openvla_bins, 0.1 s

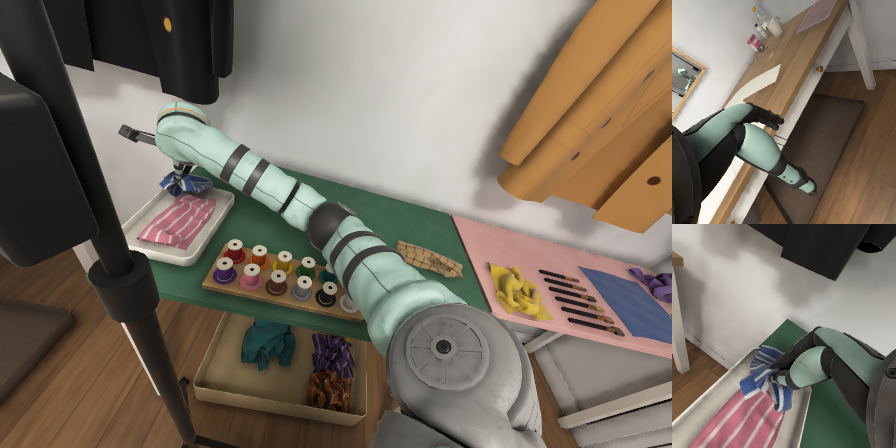R -349 -115 594, -55 59 59, 2 -69 72, 0, tips 12 30 105, 18 40 105, 5 40 105. L -607 114 140, -26 73 63, 86 47 -19, 81, tips 13 10 103, 18 -89 104, 3 -89 105. Base. Head -55 30. Camera 498, 26 -73 -63

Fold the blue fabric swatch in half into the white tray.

126 135 126 127 130 126 0 128 128 128 128 128 128 128 128 128 128 128 128 128 128 128 255 128 128 128 128 128 128 128 128 128 128 128 128 128 128
